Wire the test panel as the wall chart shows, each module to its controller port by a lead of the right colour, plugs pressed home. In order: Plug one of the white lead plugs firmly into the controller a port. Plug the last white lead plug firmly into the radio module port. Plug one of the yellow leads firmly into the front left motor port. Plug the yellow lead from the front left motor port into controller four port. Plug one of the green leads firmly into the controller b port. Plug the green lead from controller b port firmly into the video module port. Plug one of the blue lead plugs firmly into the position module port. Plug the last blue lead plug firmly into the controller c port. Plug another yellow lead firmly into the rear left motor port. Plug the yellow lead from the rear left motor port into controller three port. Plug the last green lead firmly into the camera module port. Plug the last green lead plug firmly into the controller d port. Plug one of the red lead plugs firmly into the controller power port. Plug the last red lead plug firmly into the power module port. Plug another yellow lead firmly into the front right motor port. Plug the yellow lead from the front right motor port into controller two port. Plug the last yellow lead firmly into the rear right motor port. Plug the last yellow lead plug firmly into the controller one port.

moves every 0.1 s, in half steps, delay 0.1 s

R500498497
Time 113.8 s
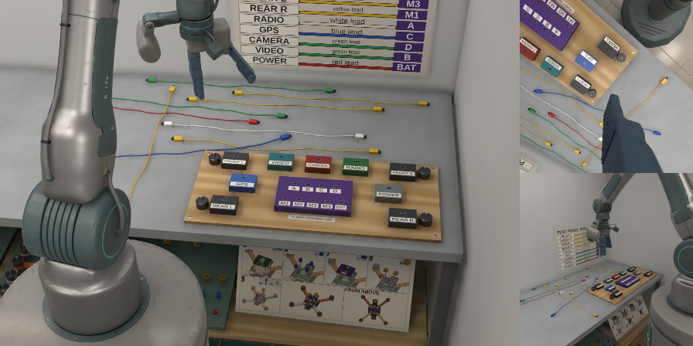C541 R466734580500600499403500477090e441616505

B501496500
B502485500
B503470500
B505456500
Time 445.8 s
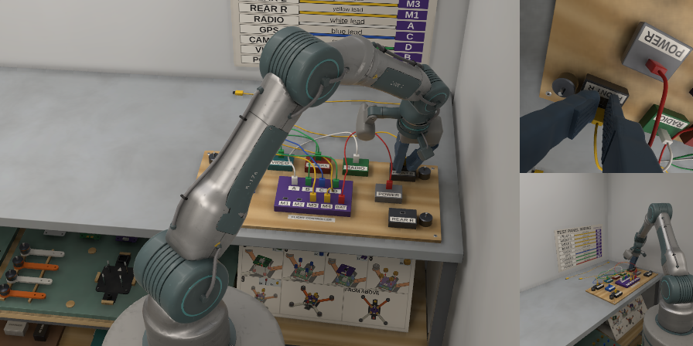C541 R571790585493597523400493501010e511679520

hold
R500506497497500500500
R500506497496500502500
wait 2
R497506498497494500500
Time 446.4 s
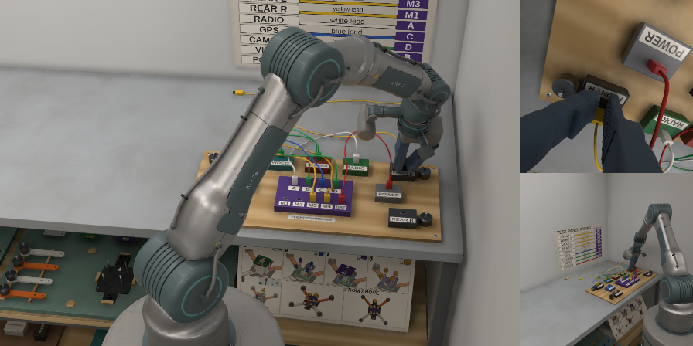C541 R571791585493597521400492501010e512679520

R497506498497490500500
R496508499499502502500
R496508499500516500500
R496508499500510500500
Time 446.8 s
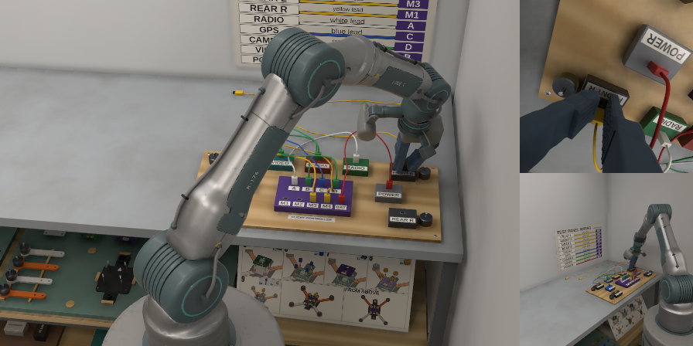C541 R571791585492598521400492500010e512680521

R498506499499496502500
R500502497
R500498497500498500510
R500496497
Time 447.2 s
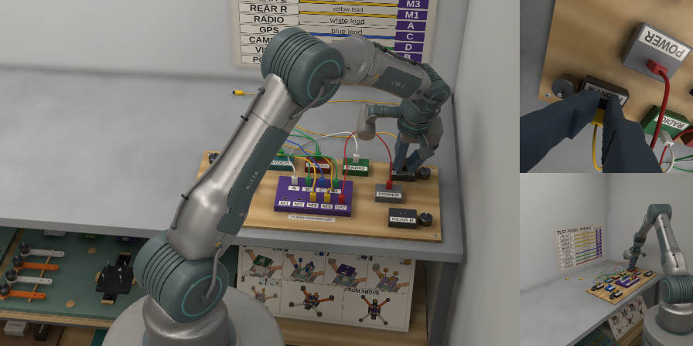C541 R571791585492598521400492501010e512680521

hold
hold
R498496499
R496496499
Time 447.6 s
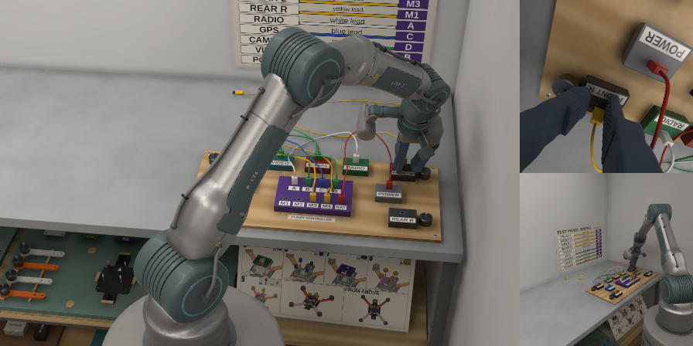C541 R571791585493598521400492501021e512679521

R494496498498500499500
R494494498487502500500
R497492498474504501500
R499494502467506500500
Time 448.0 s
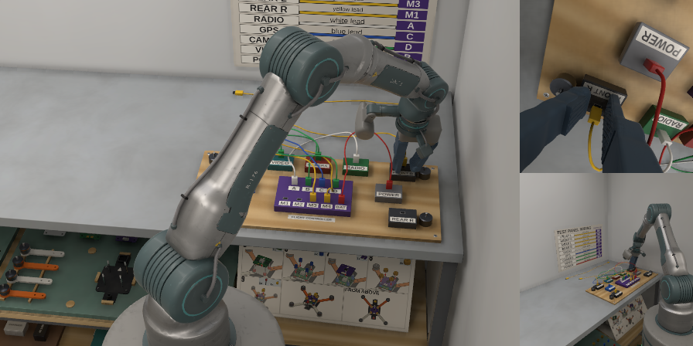C541 R570790585493598517400492502021e511680522

R499494502467506500500
R498494499467506500500
R500494497468506499500
R501496498481504498500
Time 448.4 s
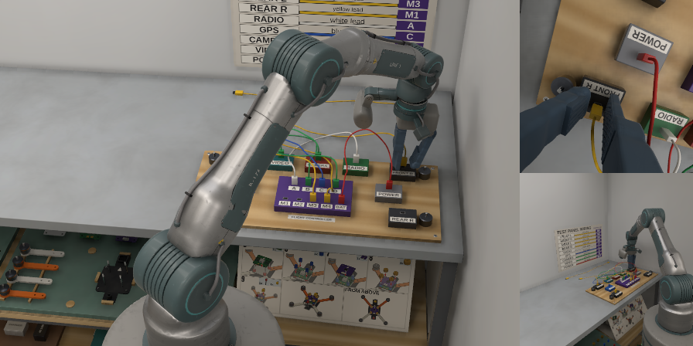C541 R570790586493600494401493508021e512686530

hold
hold
R500496497500500500479
hold
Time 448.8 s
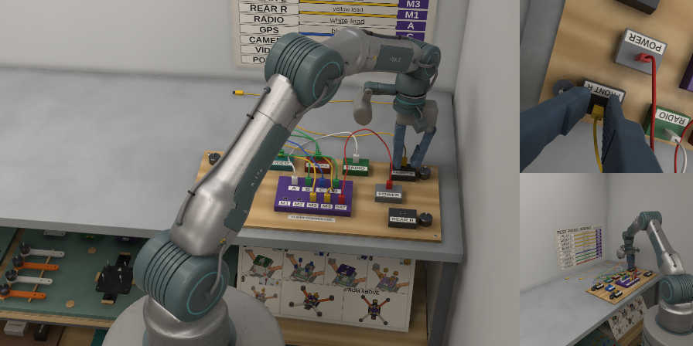C541 R571789586493599485401495511021e513689533

R498498499
hold
hold
hold
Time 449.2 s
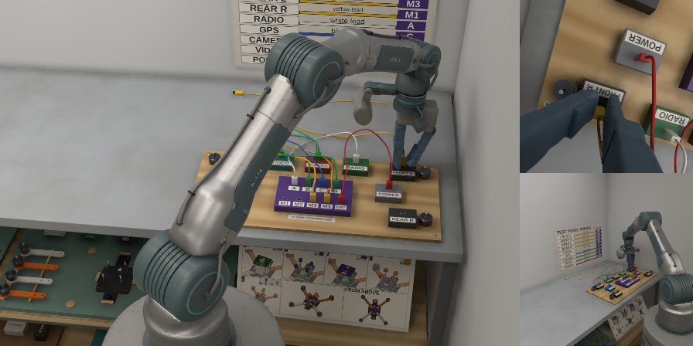C541 R571789586493599485401495511011e513689533

hold
hold
R500498497513500500500
R499500494523500500500
R498502493526500499500
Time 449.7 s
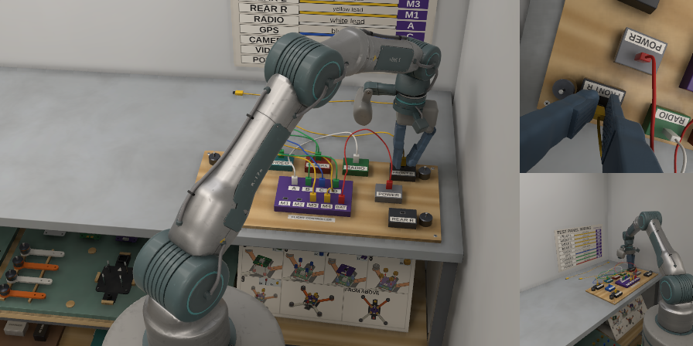C541 R571790586493599488401494511011e513688532

R498504493520500497500
hold
R496508495500500500500
R496518495495500504500
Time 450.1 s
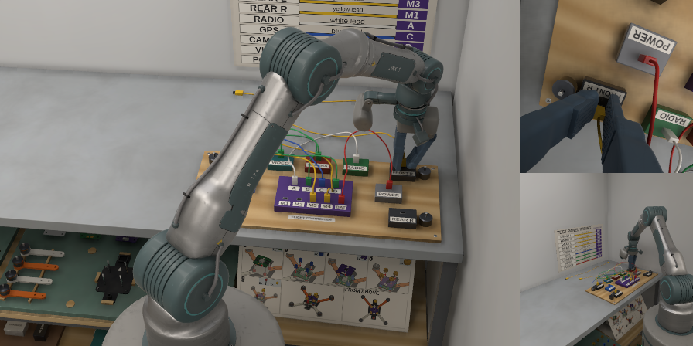C541 R570790585495600503401495510011e511683526

R493530492495500504500
R492534491495500504500
R490540490494500505500
hold
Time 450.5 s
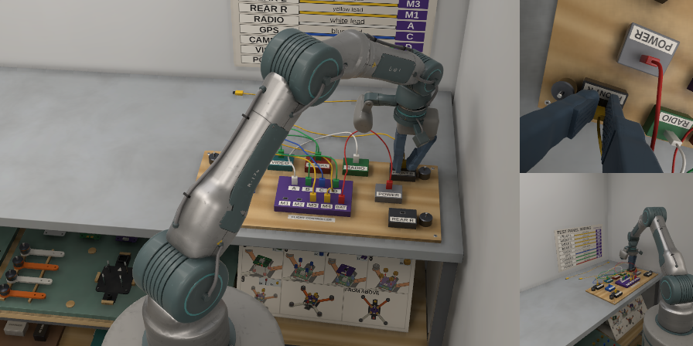C541 R571791585495600502401495510011e512684527

hold
hold
R494520495498500503500
R497502498500500500510
R498498499500500500508
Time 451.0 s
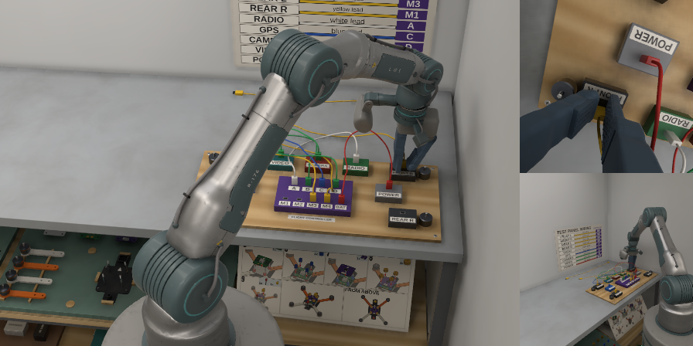C541 R571791585495600502401495510011e512684527

hold
hold
hold
R498494496
R498488496
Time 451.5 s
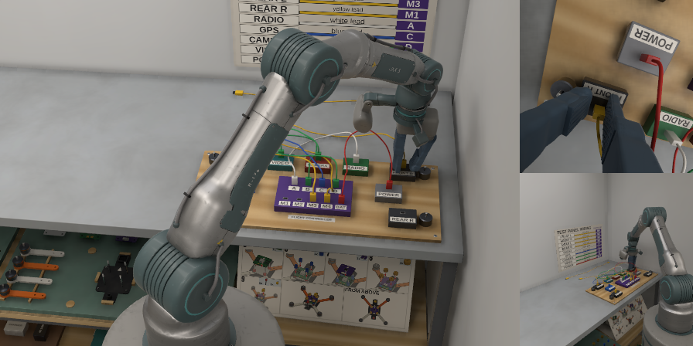C541 R571791586495600502401494510019e512683527

R497470498
R496450499500502500500
R491430506500514500500
R479424514500528500503
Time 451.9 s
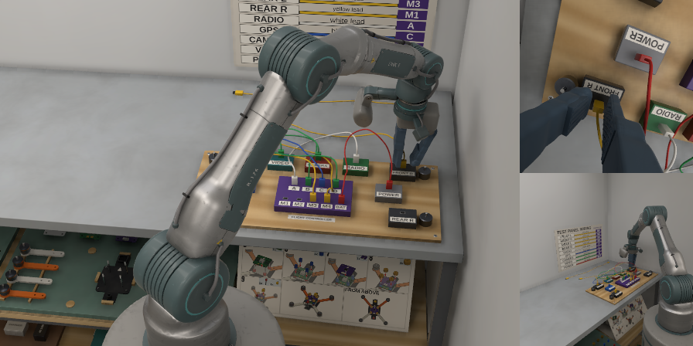C541 R570786586495600502401495510019e510681526

R461434531500540500503
R446450545497548500503
R437466550491550506500
R430478552484548511500
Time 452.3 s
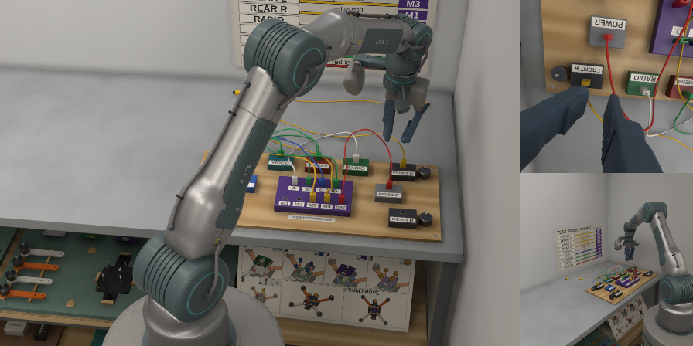C541 R563772592496600502407495537023e504677525

R429486554481548516500
R426490554480546520504
R423494555480544523500
R422498556482544524500
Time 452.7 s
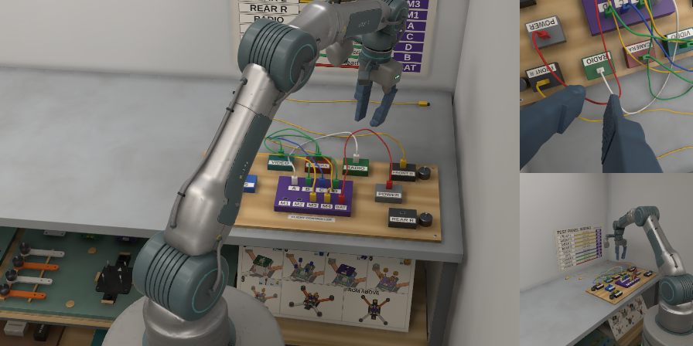C541 R548769604485598492427494568027e502683535

R421500558485544526500
R423502559485544529500
R423504559489544532500
R423508559492544534503
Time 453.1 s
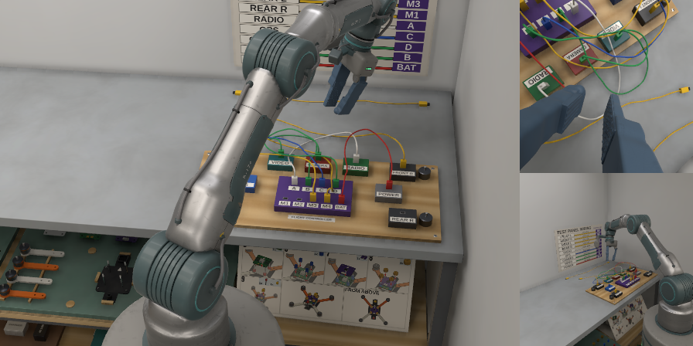C541 R532769617464592488454494589027e503695547

R424508558493542535500
R427512560495542536500
R426514562499542537500
R429516561502544537500
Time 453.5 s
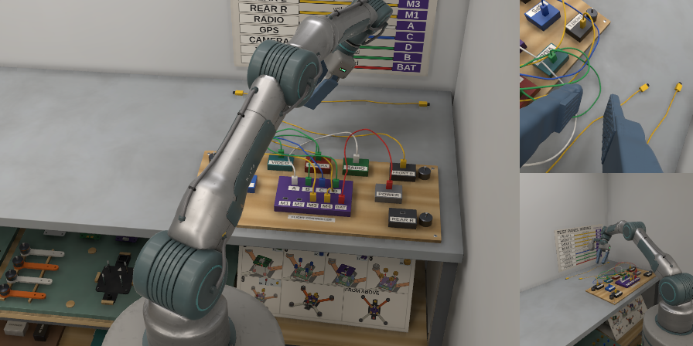C541 R516772630440580497486493599030e505704553

R433520559505544536500
R437524557509542537500
R442530554513542535500
R450536550515542534500
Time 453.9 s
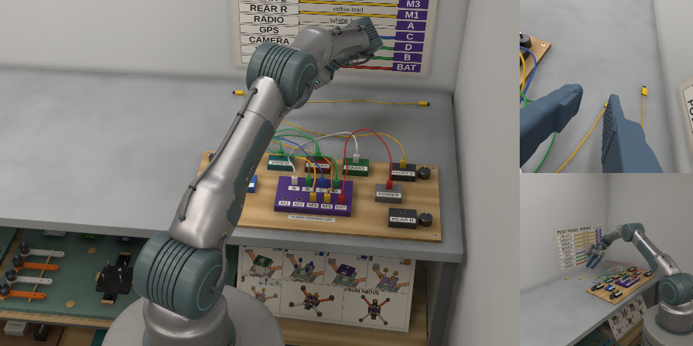C541 R501776644423561520519492598030e504705554

R461542541515540529500
R473548529513536525500
R486546515511526516500
R498538503507514508500
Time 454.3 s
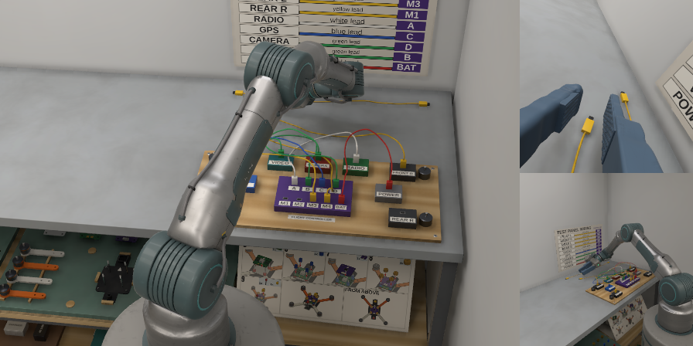C541 R492785653421540547547490588030e503706555

R501520498
hold
hold
hold
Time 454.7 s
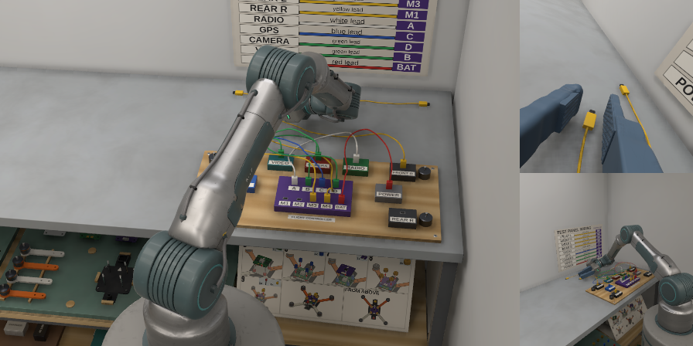C541 R491791654423536553553490584030e504708556

R496502492501500498490
R494508491
R496512492500502500500
R498514496
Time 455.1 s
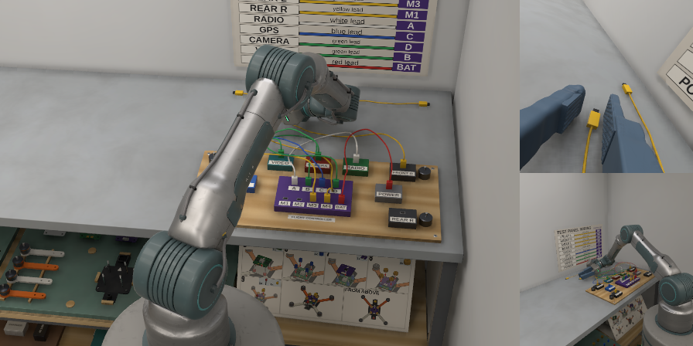C541 R491792653423536553553489584020e504708556

R498512496
R498508499
R498506499
hold
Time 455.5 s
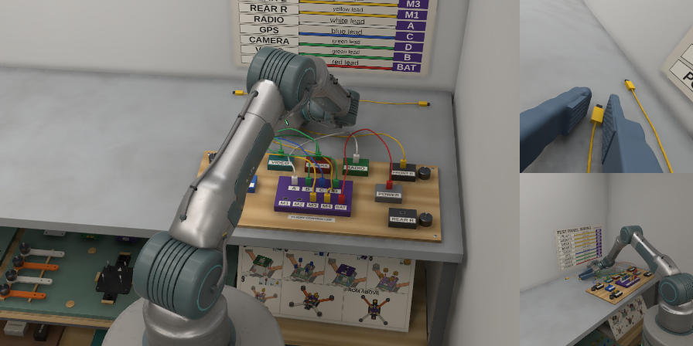C541 R491794653423535553554490584020e504709556

R498506499500500497480
hold
hold
hold
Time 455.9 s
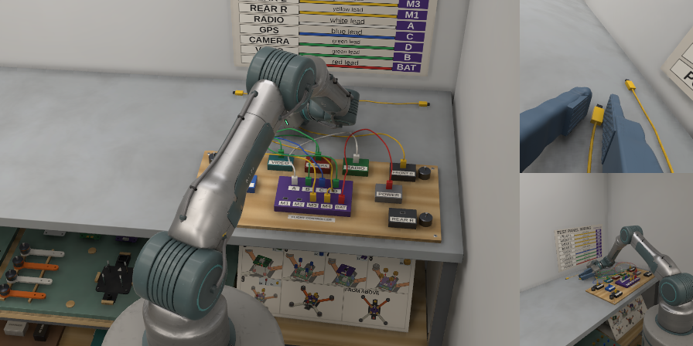C541 R490795652423536553553490584016e504709556

hold
hold
hold
hold
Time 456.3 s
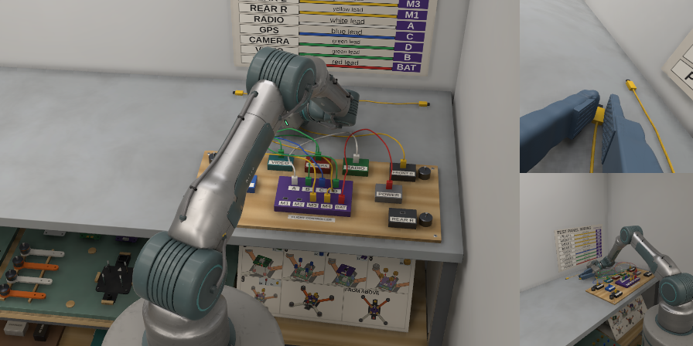C541 R491795652423536553553490584010e504709556

R505480494498502496500
R512458484496506492500
R524434465489512484500
R536426449483518477500
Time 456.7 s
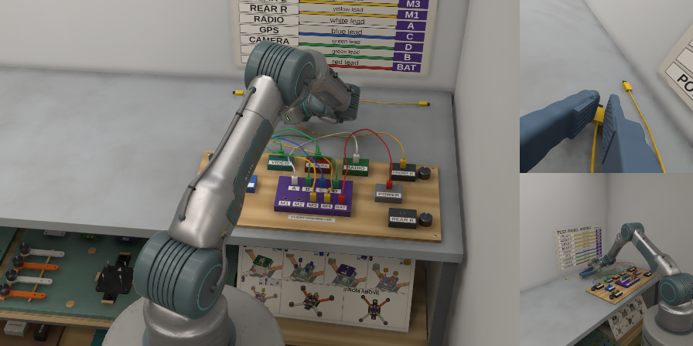C541 R493790651426540555555489583010e503704554

R540428435477522470500
R537436428473524467500
R532444424468526466500
R530450420467526467500
